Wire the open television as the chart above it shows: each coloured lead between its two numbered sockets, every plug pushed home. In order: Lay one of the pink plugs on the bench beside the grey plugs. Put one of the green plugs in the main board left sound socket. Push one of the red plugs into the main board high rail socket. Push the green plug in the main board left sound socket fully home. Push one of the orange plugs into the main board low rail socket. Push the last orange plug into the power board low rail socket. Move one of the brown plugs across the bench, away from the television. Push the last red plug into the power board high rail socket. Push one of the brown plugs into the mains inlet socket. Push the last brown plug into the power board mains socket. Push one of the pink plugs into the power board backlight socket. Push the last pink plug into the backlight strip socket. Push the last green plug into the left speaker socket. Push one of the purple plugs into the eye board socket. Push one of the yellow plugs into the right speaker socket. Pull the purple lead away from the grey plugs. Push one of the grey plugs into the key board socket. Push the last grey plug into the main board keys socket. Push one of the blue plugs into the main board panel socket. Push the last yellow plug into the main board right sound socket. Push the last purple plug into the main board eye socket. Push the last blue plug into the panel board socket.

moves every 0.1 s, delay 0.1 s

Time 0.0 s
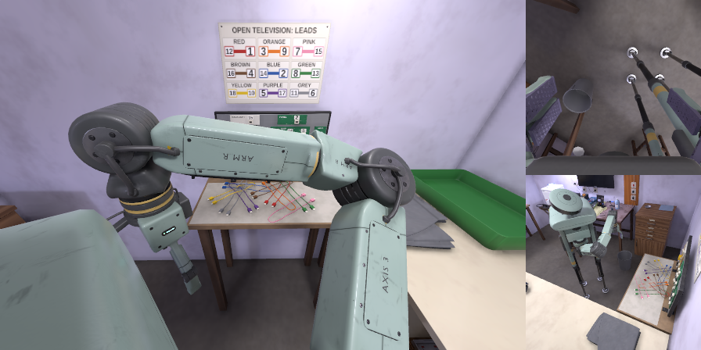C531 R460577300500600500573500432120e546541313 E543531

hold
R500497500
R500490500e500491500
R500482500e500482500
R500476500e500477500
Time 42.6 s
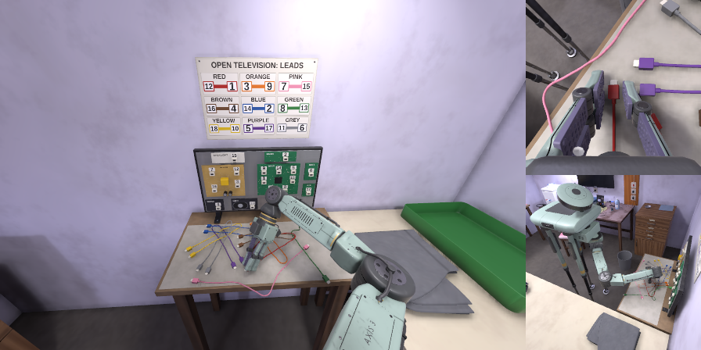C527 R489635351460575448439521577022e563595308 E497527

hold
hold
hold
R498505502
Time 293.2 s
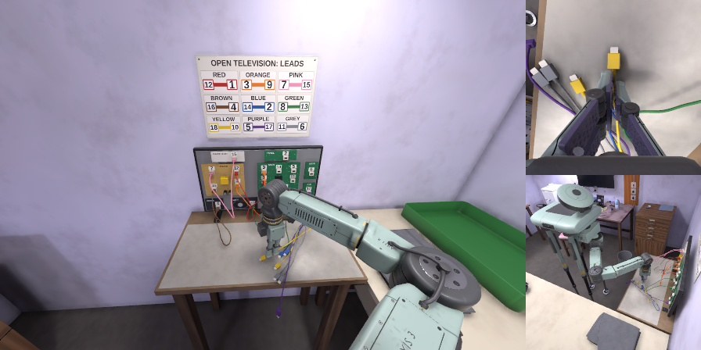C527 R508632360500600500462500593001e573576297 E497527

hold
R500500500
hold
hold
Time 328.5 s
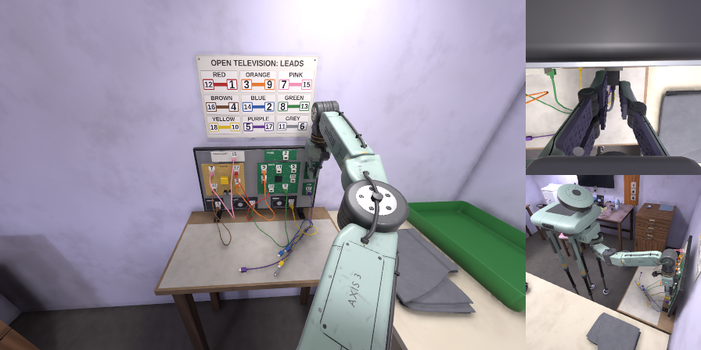C527 R552578409504598520600495504013e548551313 E497527

hold
R500501501
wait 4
R500500500
hold
hold
hold
R500500500500500500510
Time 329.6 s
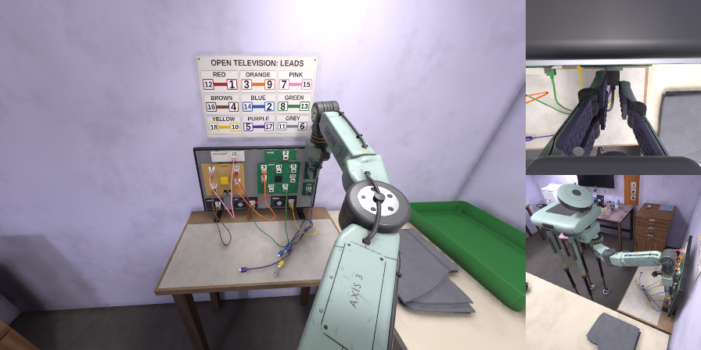C527 R552578409504598520600495504013e548551313 E497527

R500500500500500500509
hold
hold
R500500499
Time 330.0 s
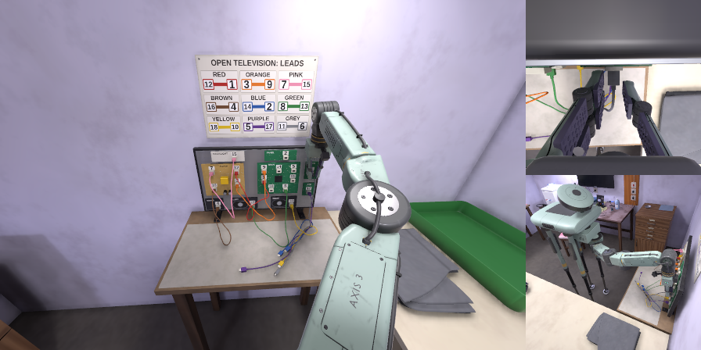C527 R552578409504598520600495504022e548551313 E497527

R500500495501500500500
R500499488
R501498476501500500500
R502498465
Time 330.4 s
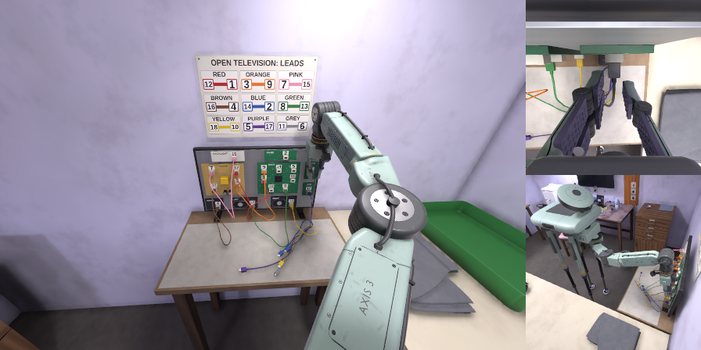C527 R552578406504598521600495504022e552551310 E497527

R502503457500497501500e538499458
R500509454501492502500
R495515457502484503500
R490518463503475504500
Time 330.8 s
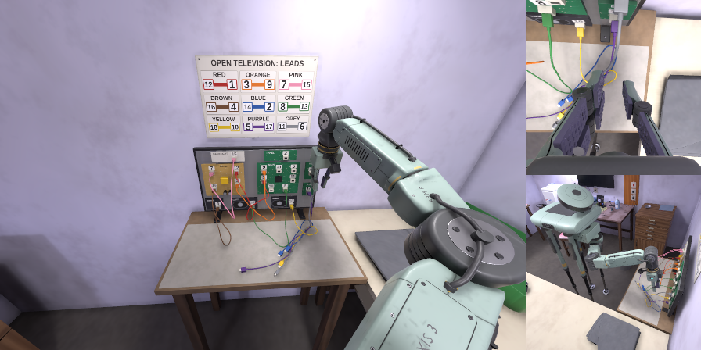C527 R552580388502597524599495512022e568551293 E497527

R486520467504466505500e528530467
R484520470505461507500e523534474
R484520472504460508500e517536483
R484521473503460509500e512538491
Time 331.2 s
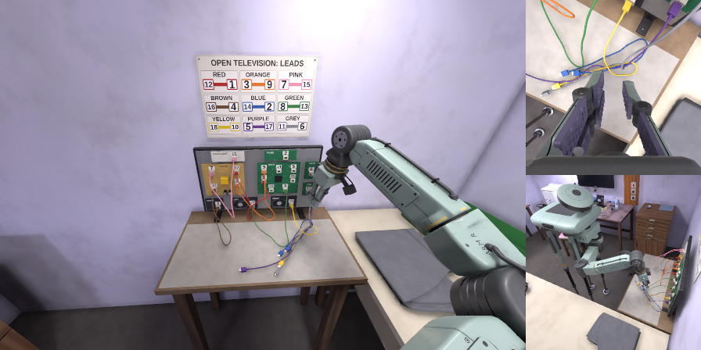C527 R546588374482595527582499557022e580562279 E497527

R483522474501460509500e507538498
R482522475500459509500e503536503
R480522477499459509500e498532511
R478522480497460509500e495514514
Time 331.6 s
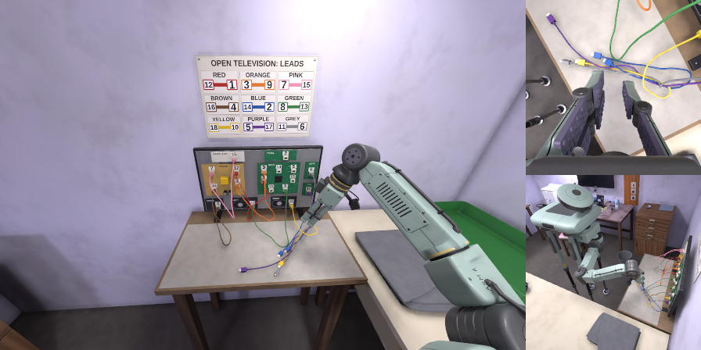C527 R539598363459591511536505593022e584578276 E497527

R476524482496459508500e493496516
R475523483495459508500e490484520
R474524483494460507500e486481526
R473523484493460506500e482480530
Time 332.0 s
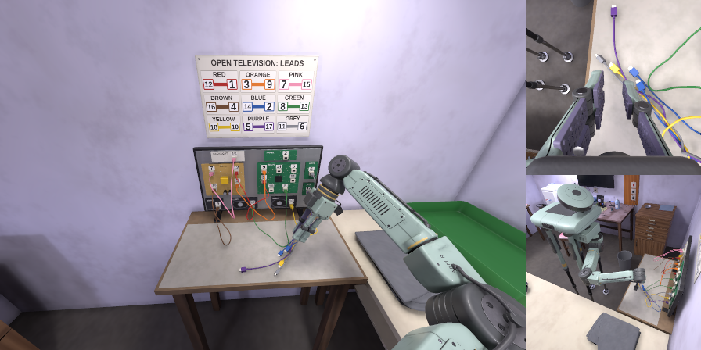C527 R529607355451585478477512597022e581579283 E497527

R474523485493462504500e478480533
R475524485493463503500e475481534
R480524488494471502500e478490529
R486523492495479501500e482496522
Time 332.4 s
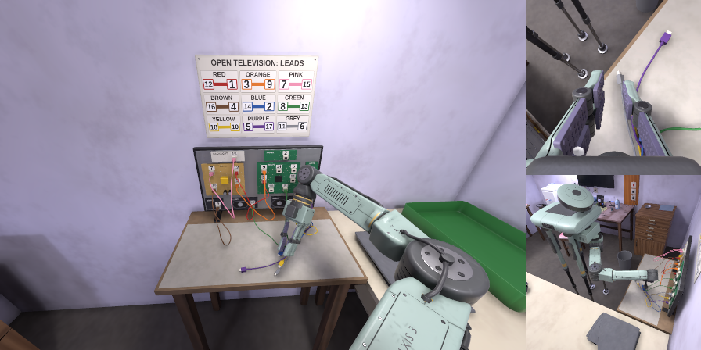C527 R518617349468578447430518569022e572571296 E497527

R493519496497489500500e488496514
R497512499499496500500e495497505
R500505500e499498501
R500502500
